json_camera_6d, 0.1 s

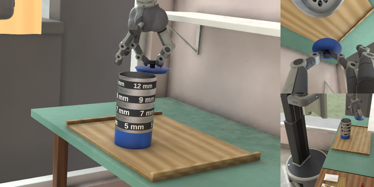R 35 -102 1399, 9 85 52, -90 -15 40, 21, tips 0 -24 175, 30 99 175, 0 20 178, -30 104 173. Camera 427, 7 -97 -22
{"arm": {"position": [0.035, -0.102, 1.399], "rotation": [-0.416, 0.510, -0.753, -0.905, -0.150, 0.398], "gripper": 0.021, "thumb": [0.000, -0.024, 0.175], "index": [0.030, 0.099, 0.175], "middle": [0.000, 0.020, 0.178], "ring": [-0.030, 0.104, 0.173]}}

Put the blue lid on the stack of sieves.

{"arm": {"position": [0.026, -0.124, 1.354], "rotation": [-0.456, 0.500, -0.737, -0.885, -0.165, 0.435], "gripper": 0.005, "thumb": [0.000, -0.019, 0.174], "index": [0.030, 0.098, 0.176], "middle": [0.000, 0.012, 0.175], "ring": [-0.030, 0.108, 0.170]}}
